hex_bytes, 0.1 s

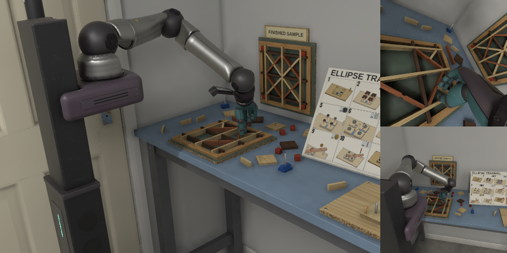R 140 587 1488, -1 100 -7, 15 7 99, 14, tips 15 31 125, 24 60 125, 6 60 125, -10 40 66, -22 39 59. Base. Camera 1508, -3 35 94, 100 8 0

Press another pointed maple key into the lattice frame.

7FA82477E800800800CEE8007F28008018168007FA81C800800800800800800800800800800
